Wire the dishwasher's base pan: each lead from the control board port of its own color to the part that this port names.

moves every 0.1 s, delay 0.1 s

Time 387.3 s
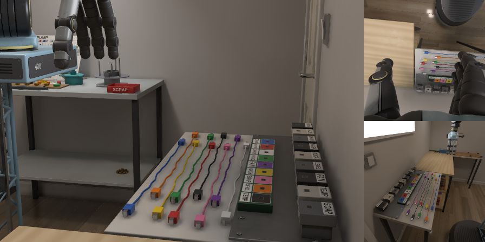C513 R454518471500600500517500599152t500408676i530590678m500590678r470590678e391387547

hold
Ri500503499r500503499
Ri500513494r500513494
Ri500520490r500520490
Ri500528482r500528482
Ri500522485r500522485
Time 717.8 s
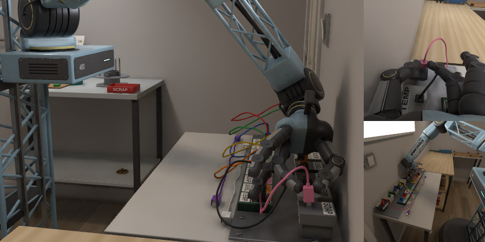C513 R558575452486547413401501516013t500480676i530595676m500516678r470595677e488459506

Rt500507498m500490497
Rt500508497m500488496
Rt500509497m500486495
Rt500510496m500485494
Rt500512496m500483493
Rt500513495m500481492
hold
Rt500515494m500478490
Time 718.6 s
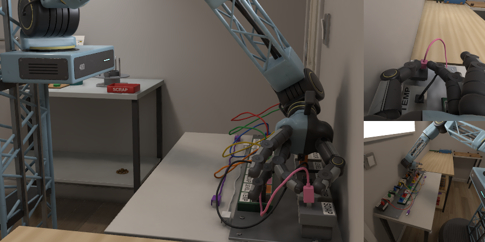C513 R558575452486547413401501516012t500480676i530595676m500515678r470595677e488459506

Rt500518492m500473487
R501502500t500519492
R501504499m500472486
R501506499
R500506498
R500506498
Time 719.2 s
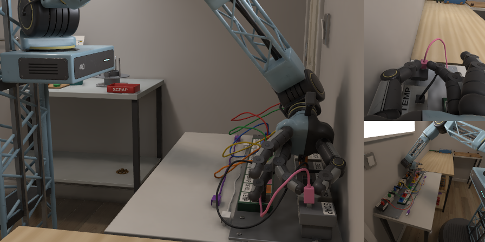C513 R558576451486546412401501516011t500481675i530595676m500515677r470595677e488460506

R500505498
hold
hold
hold
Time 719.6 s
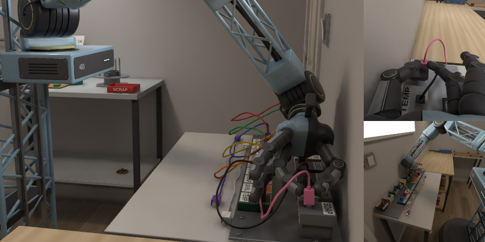C513 R558576451486546412401501516011t500481675i530595676m500515677r470595677e488461506

hold
Rt500516493i500502499m500475488r500503498
Rt500508497i500513494m500487495r500514492
Rt500499500i500522487m500501500r500517491
Rt500495501i500521487m500507501r500522487
Ri500516489m500507501r500517487
Rt500495500i500511491m500506500r500512491
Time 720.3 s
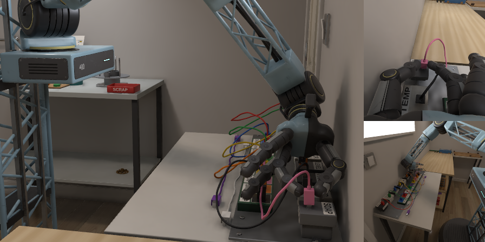C513 R558577451486546413401501516014t500480675i530610668m500517678r470609669e488461506

Rt500496500m500502500r500508493
hold
R501499499501500499500t500497500
R502499498502500498500
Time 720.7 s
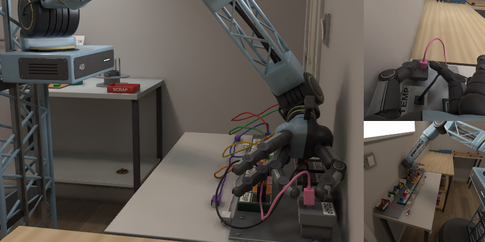C513 R558578451487547413401501515024t500476676i530624658m500523678r470624657e488461505

R502498498503500496500
R502497497504499495500
R502497497503500496500
hold
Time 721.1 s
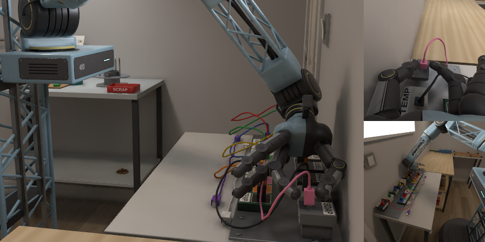C513 R558577450490550414401505514024t500475676i530624657m500523678r470625657e485459504

hold
Rt500499500
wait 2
Rt500503500m500497500
Rt500504500m500495500
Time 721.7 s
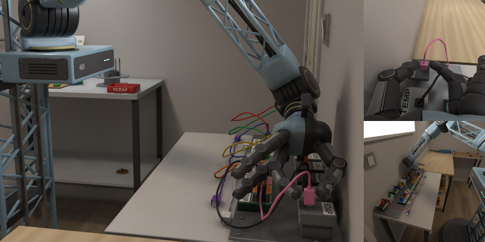C513 R558577450491551415401506514024t500475676i530624657m500523678r470625657e484458503

Rt500504500
Rt500504500m500495500
Rt500504500m500499500
Rt500504500
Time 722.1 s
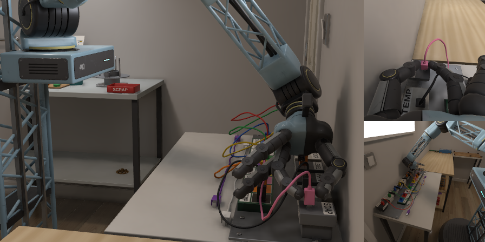C513 R558577450491551415401506514017t500479676i530624657m500519678r470625657e484458503

Rt500511496i500497503m500482493r500497503
Rt500522490i500495505m500464482r500493506
Rt500531483i500493506m500451470r500493506
Ri500492506r500492506
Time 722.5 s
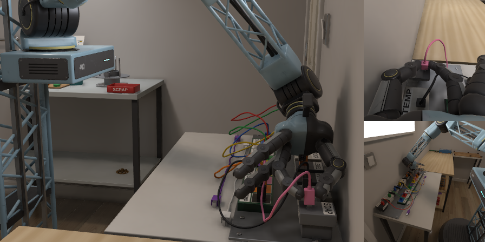C513 R558577450491552415401506515012t500482675i530623659m500517678r470623659e484459503

R500500500i500492506r500492506
R500501500i500492506r500492506
R500503500i500492505r500492505
R499506499i500492505r500492505
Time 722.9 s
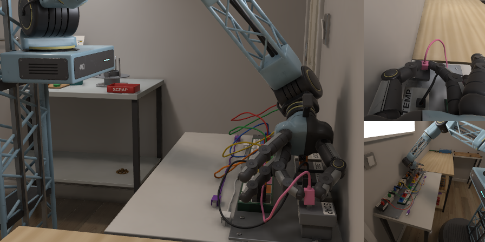C513 R558577450490551415401506515011t500483675i530613666m500517678r470613666e484459503

R499509498i500492505r500492505
R499511498i500492505r500492505
R499513498i500492505r500492505
R499513498
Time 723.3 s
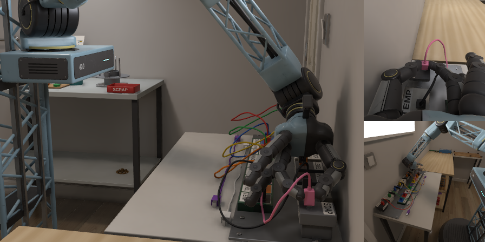C513 R558578449490551414401506515011t500483675i530604672m500517678r470604672e485460503

R499513498
hold
Rt500529485i500500499m500453471
hold
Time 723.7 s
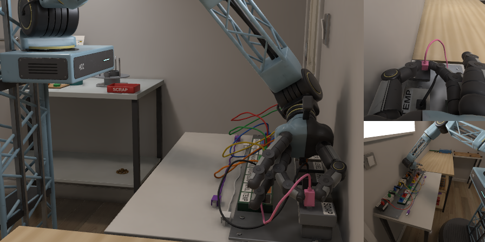C513 R558578449490551414401506515011t500483674i530598676m500517678r470598675e485460503

hold
R499510499i500497501
R499507499
R499504499
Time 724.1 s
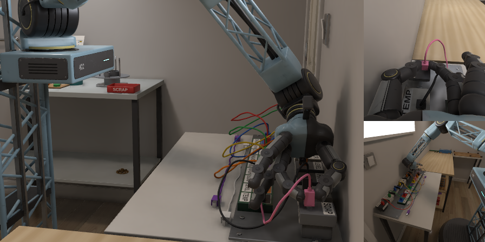C513 R558578449490551414401506515011t500483674i530597675m500517678r470598675e485460503

R499501500
R500499500
hold
hold
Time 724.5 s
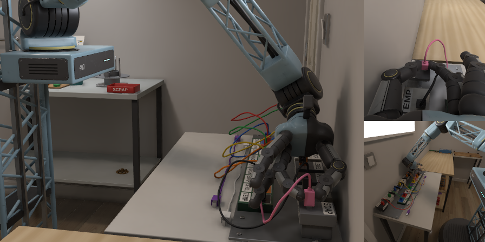C513 R558578449490552415401506515011t500483675i530595676m500517678r470598675e485459503

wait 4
Rt500526487i500502499m500457475r500502498
Rt500514494i500514493m500474488r500512492
Rt500499500i500517491m500497498r500520487
Rt500493501i500522487m500505500r500520487
Rt500493501i500516489m500506500r500517488
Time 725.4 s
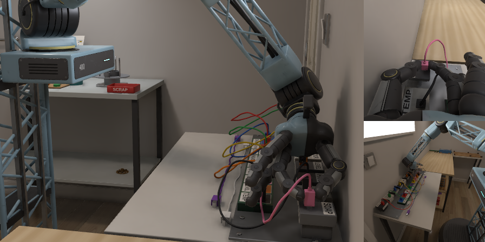C513 R558578449490552415401506515013t500482675i530606671m500517678r470608669e485459503

Rt500493501i500513489
R501499500t500494501
Ri500504496m500500501r500502498
Rt500495500m500499500
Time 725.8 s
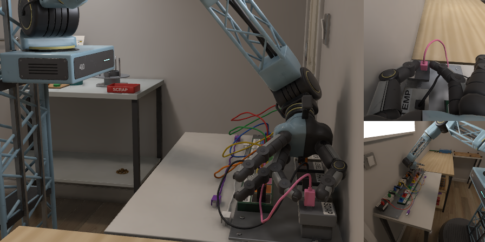C513 R558578449491551415401506514022t500477676i530621660m500523678r470624658e484459503

R502499501
R502499502t500496500
R502498503
hold
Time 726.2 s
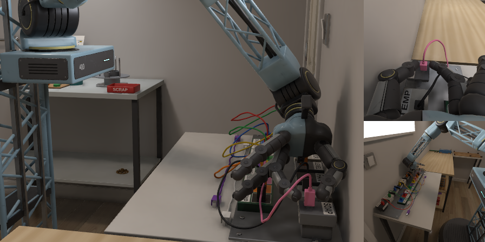C513 R558578449491551415401506514024t500475676i530625657m500522678r470625657e484459503

hold
hold
Rt500498501
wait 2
Rt500503500m500497500
Rt500506499m500495500
Rt500506499
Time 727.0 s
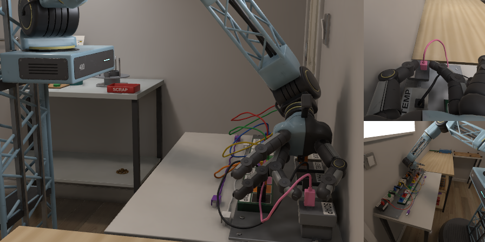C513 R558577450491551415401506514024t500475676i530625657m500522678r470625657e484458503

Rt500506500m500495500
Rt500502500m500499500
Rt500512496i500497503m500482493r500497503
Rt500524489i500494505m500464481r500493506
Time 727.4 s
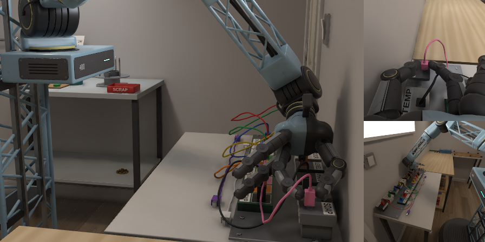C513 R558577450491552415401506514016t500480676i530625657m500518679r470625657e485458503

Rt500532483i500493506m500452470
R500501500i500492506r500492506
R500502499i500492506m500454471r500492506
R500504499i500492506r500492506
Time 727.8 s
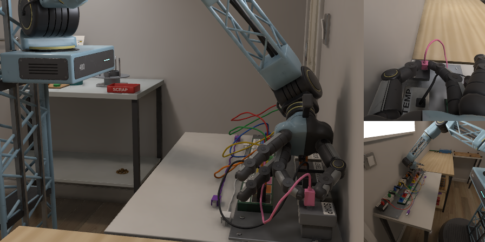C513 R558577450491551415401506515011t500482675i530618662m500516678r470618663e485459503

R499507498i500492505r500492505
R499510498i500492505r500492505
R499513497i500492505r500492505
R499515497i500492505r500492505
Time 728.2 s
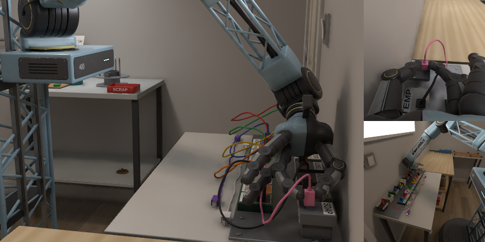C513 R558577449490551414401506515011t500483675i530608669m500517677r470608669e485459503

R499516497i500492505r500492504
R499514496i500492504
hold
Rr500496502
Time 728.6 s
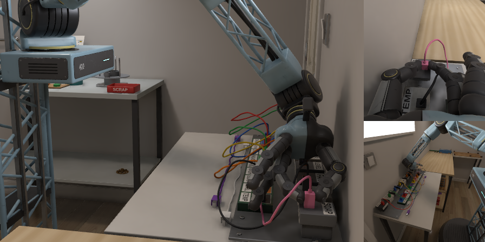C513 R559579450490551414401506515011t500483675i530599675m500517677r470599675e486461504

Ri500498501
hold
hold
R498510497
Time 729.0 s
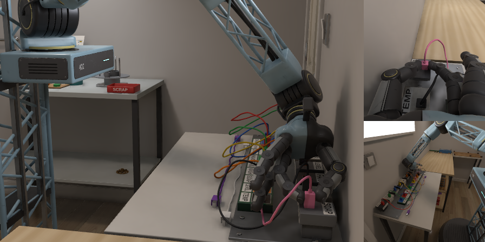C513 R559579450490551414401506515011t500483675i530595676m500517677r470595677e486461504

R499507497
R499504498e496502496
R500501499
R500500500
R500499499
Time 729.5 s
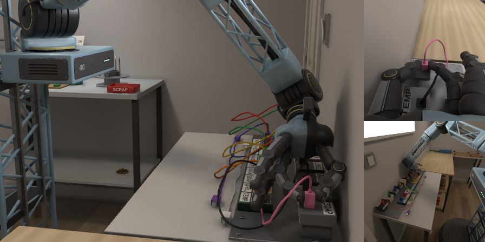C513 R559579450490551415401506515011t500483675i530595676m500517677r470595677e485460503

R500499499
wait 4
Rt500527486i500502499m500458475r500503498
R500499500t500513494i500514492m500476489r500514492
Rt500497500i500524486m500499499r500517491
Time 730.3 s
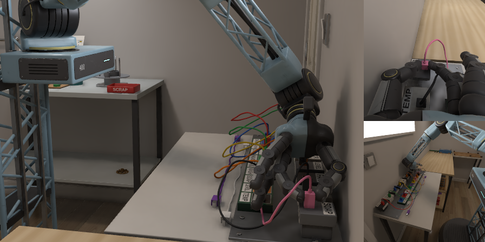C513 R558578450490552415401506515011t500482675i530596676m500517677r470596676e485460503

Rt500491501i500522486m500508501r500522486
Rt500491501i500516489m500509501r500518487
R501499500t500491501m500509501r500513490
Rt500491501i500509492m500504500
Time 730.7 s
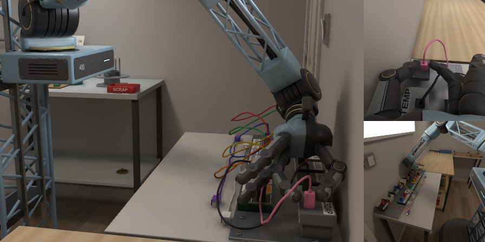C513 R558578450491551415401506514023t500477675i530618663m500523678r470619661e484460503

Rt500492501i500505496m500501500r500503497
R503498502t500492501i500505496m500499500
R504496503t500493500i500502498
R504492507m500499500
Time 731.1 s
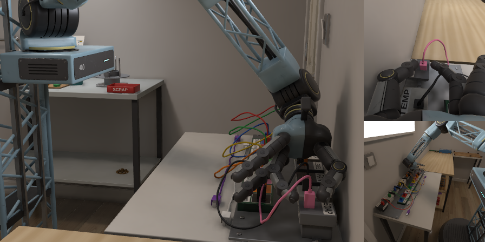C513 R558578450491551415401506514029t500473676i530624658m500526678r470624657e484460503

R505486511
R506479514i500503497
R506471515
R504464514
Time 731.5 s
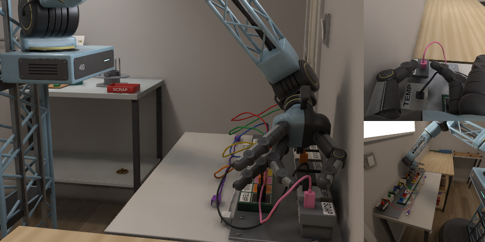C513 R558573454491551415401506514030t500472676i530622659m500525678r470624657e484456504

R502457511501501500500t500496501
R495458511e484469506
R485464512503502500500t500499500
R473476516504502500500t500502500
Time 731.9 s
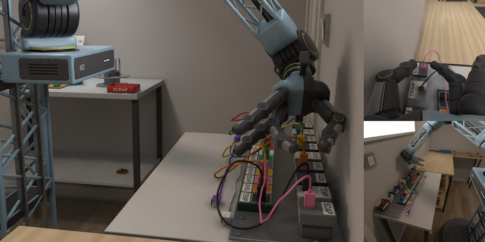C513 R557556459492552415401506514033t500469676i530622659m500525678r470624657e480443508

R463486521505502500500t500504500
R456494527506502500500
R452498528507503500500t500503500e472474500
R451500529508503501500e471476499
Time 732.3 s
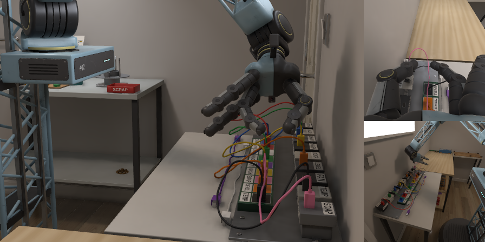C513 R544551467491557419401506516030t500472676i530622659m500525678r470624657e469431509

R451500529508502501500e471477501
R452502528507502500500e473478503
R453506527507503500500e475482502
R457513525508503501500e480490499
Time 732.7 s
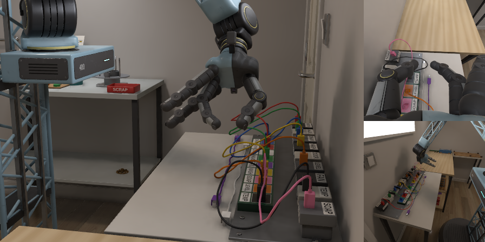C513 R522552480489566426402505519029t500473676i530622659m500525678r470624657e457421509

R461522523508502501500e486499494
R466532521507502500500e494509488
R469540518507502500500e499518483
R474545515507502501500e504525480
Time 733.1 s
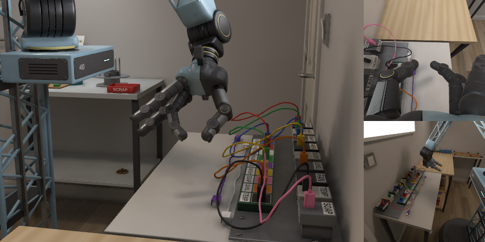C513 R506563489487573433402503522029t500473676i530622659m500525678r470624657e451420507

R479545512506502501500e507530479
R491541509504501500500
R504534504503501500500
R519524498
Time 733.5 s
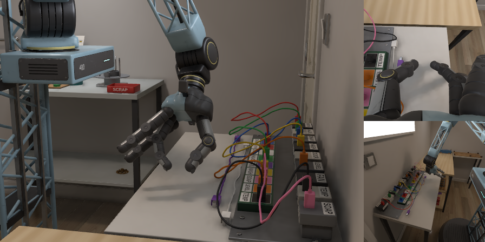C513 R500580493485577438403500524029t500473676i530622659m500525678r470624657e454431499

R532514494
R538506492500500499500e516516499
R537502493e514513500
R529501494e511510501
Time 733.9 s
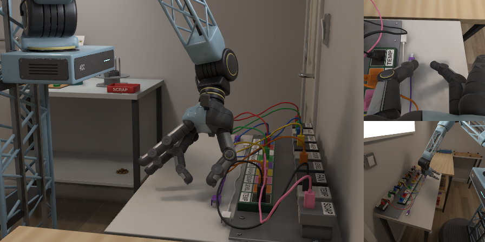C513 R513586491485578439403500525029t500473676i530622659m500525678r470624657e462440497

R520500496
R511500498
hold
R501500500
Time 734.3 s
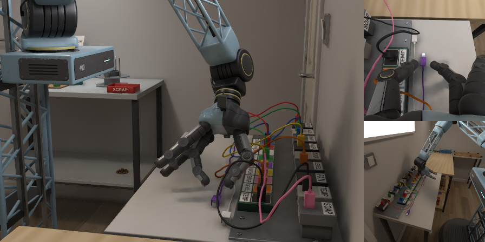C513 R520586490485578439403500525029t500473676i530622659m500525678r470624657e466443498

hold
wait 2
R498503497500498500500
R495507495500497500500
R494510494500497501500
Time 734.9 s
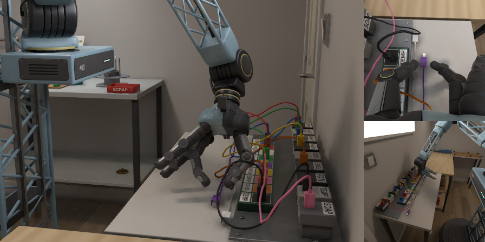C513 R520587489486578439403501523029t500473676i530622659m500525678r470624657e466443498

R495512495500498501500
R497511497
R498510499500499500500
R498507500
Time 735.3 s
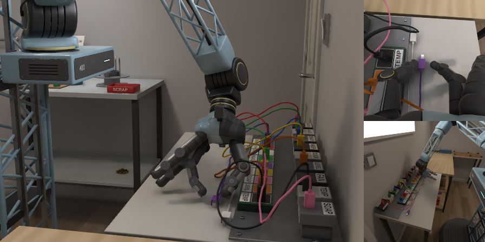C513 R518591487487578438402500520029t500473676i530622659m500525678r470624657e466445496

R497504501
R497502501
R498503501
R499504500
